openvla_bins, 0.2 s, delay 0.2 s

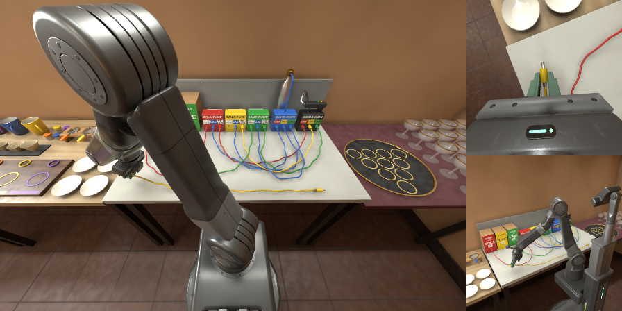R -429 77 653, -41 55 73, 27 -69 67, 14. Base. Head 0 46. Camera 600, 0 -70 -72

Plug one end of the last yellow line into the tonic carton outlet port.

133 106 145 129 147 148 1 128 128 128 128 128
